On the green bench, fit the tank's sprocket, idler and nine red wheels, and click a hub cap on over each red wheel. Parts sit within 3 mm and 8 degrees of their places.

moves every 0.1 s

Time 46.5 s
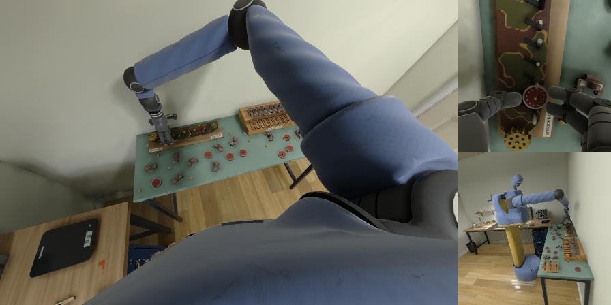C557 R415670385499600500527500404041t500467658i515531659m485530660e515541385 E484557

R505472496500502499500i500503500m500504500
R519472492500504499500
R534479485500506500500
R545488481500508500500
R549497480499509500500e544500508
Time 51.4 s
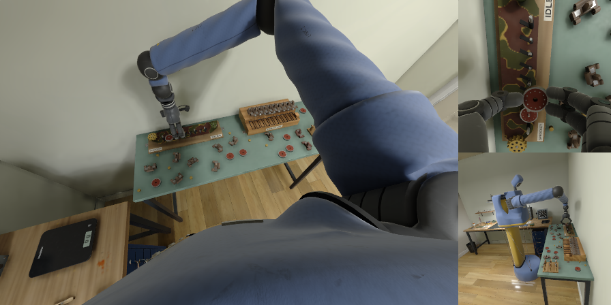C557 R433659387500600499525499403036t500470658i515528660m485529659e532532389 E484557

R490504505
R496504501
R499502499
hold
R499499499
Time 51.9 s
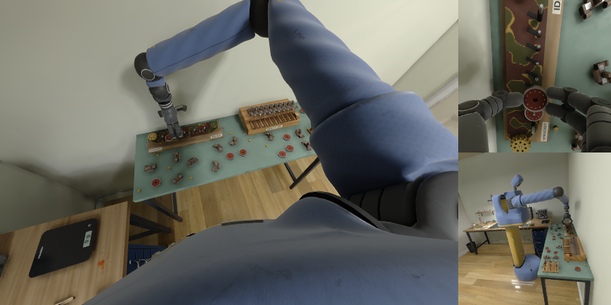C557 R429661389500600500527500404036t500470658i515528660m485529659e529533388 E484557

hold
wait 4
R500499499500499500500
hold
hold
hold
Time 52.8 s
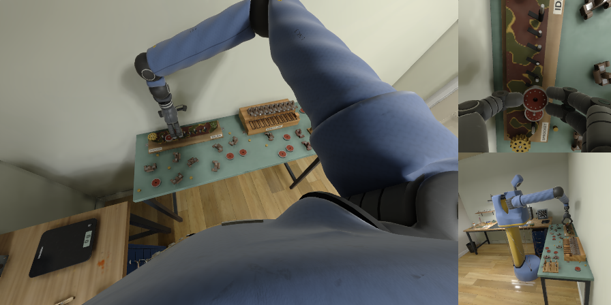C557 R429661389500600500527500404036t500470658i515528660m485529659e529533388 E484557

R500501498
R500503498
R500507498
R500509498
R500511498
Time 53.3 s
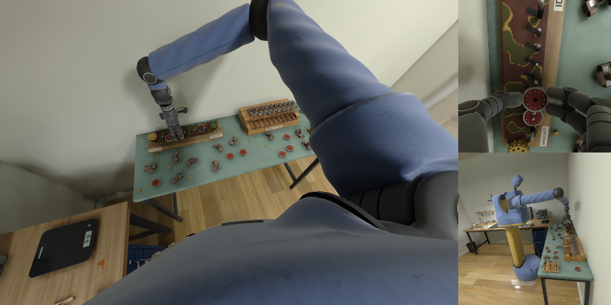C557 R429665389500600500527500404036t500470658i515528660m485529659e529536389 E484557

R499510499
R499508499
R500506499
R500507499
R500508499
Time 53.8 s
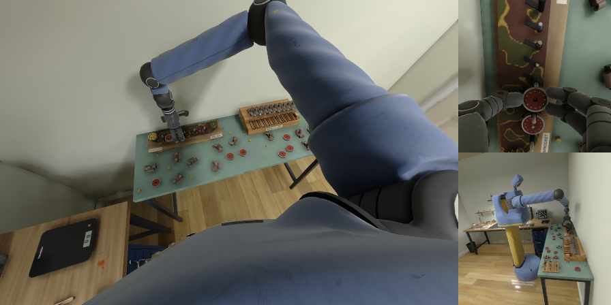C557 R429670389500600500527500404036t500470658i515528660m485529659e528539389 E484557

R499507499
R499505499e498503500
hold
hold
R500500499
hold
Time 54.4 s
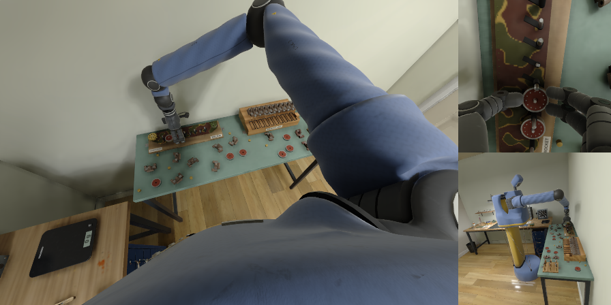C557 R429672389500600500527500404036t500470658i515528660m485529659e527540389 E484557

Rt500504499i500496498m500496499
Rt500501500i500499500m500499500
R500499499t500499500i500501500m500501500
Rt500498500i500502500m500502500
R499498499t500497500i500503500m500503500
R499494499t500498500
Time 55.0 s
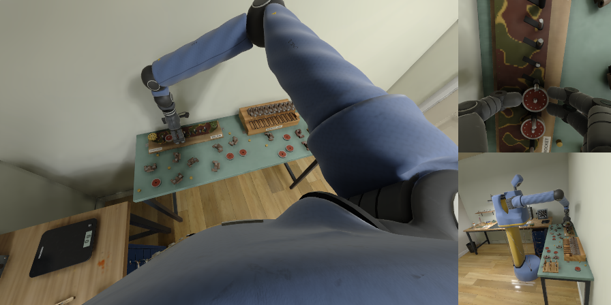C557 R429672389500600500527500404042t500467658i515530660m485532659e527540389 E484557

R500489499t500497500i500504500m500503501
R503482498m500501500
R508477496500501500500m500501500
R522479493
R535484490500501500500
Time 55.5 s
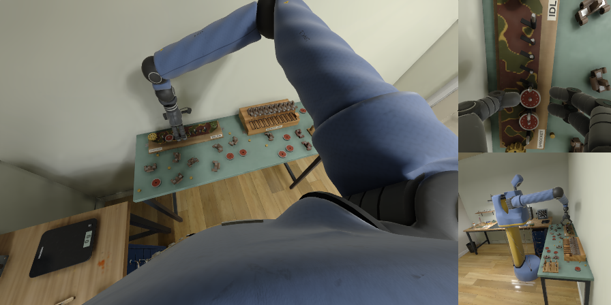C557 R436663388500600500526500404047t500465658i515534660m485534660e534535389 E484557

R545489488500502500500e542492504
R550493486e546493503
R551497485499503499500e548496502
R550498485499503499500e546498500
R549500486499503499500
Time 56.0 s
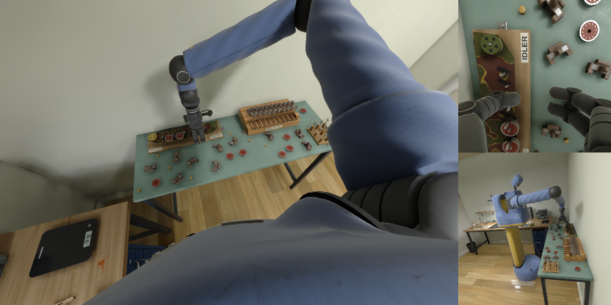C557 R462660380500600500522500402047t500465658i515534660m485534660e558531390 E484557

R551502486500503499500
R551504486500503500500
R551504486499503500500e550503493
R550505486499503499500
R550507486
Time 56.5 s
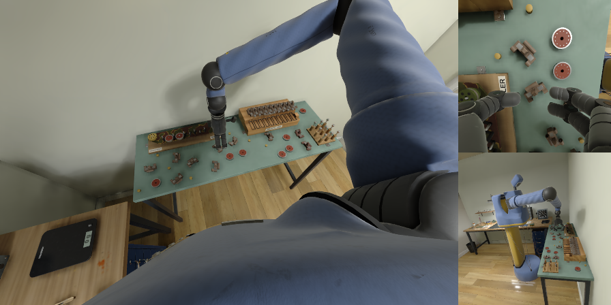C557 R490663373499600500516500401047t500465658i515534660m485534660e584532387 E484557

R549509485500502499500
R549510486500503500500e549509485
R546513487e544508485
R541515488499502499500
R530515491
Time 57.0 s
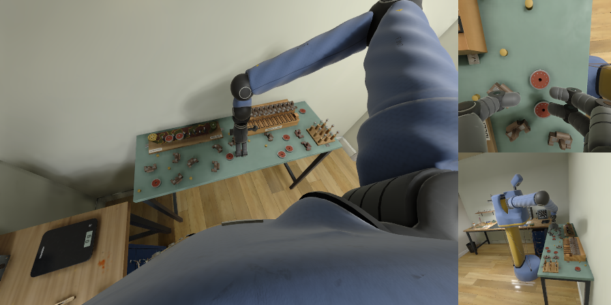C557 R514671367500600500513500401047t500465658i515534660m485534660e608537380 E484557

R519515494
R509510497
R504507498
hold
hold
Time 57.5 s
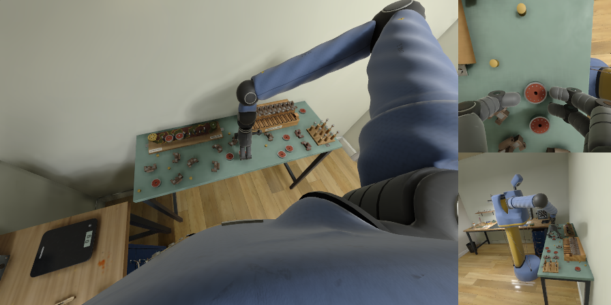C557 R518676366500600500513500401047t500465658i515534660m485534660e613541378 E484557

hold
R500503499
R501508498
R501510498
R500509498
R499507499
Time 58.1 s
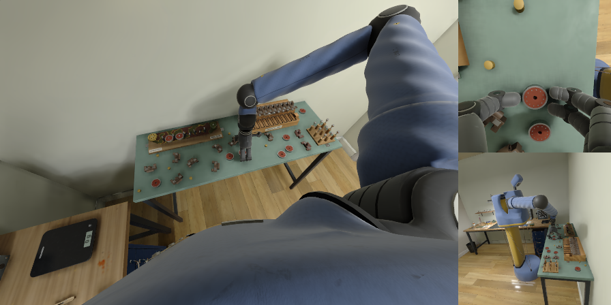C557 R519680366500600499512499401047t500465658i515534660m485534660e613544378 E484557

R499505499t500503500i500496500m500496500
R499503499t500504500i500495500m500495500
hold
Rt500505501i500496501m500496501
Rt500500501i500496501m500500501
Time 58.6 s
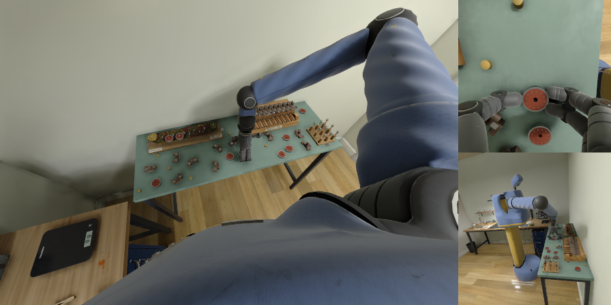C557 R518681366500600500513500401039t500468658i515529660m485530659e613545379 E484557

Ri500500501
Rt500502499i500499499m500498499
Rt500505498i500497499m500497499
Rt500506498i500496499m500495499
R499500499i500496499m500496499
R499493499t500506498i500495499m500495499
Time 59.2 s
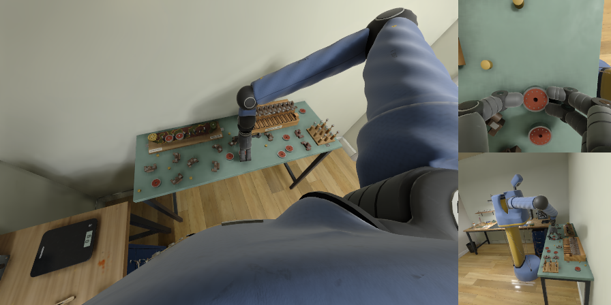C557 R518681366500600499513499401037t500470658i515528659m485529659e613545379 E484557

R496484500e502488499
R485476504m500495499
R471473508500499500500
R459474513500498500500
R454479515500497499500
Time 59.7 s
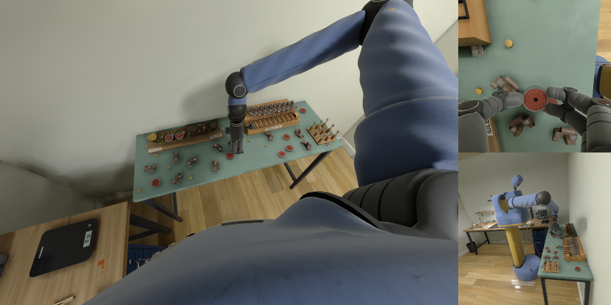C557 R505669371500600500514500401036t500470658i515528660m485528660e604537382 E484557

R451482516500497499500e456488514
R450484517500497500500e456489512
R450485517501496501500e457491510
R450487516501496500500
R449489516501497500500
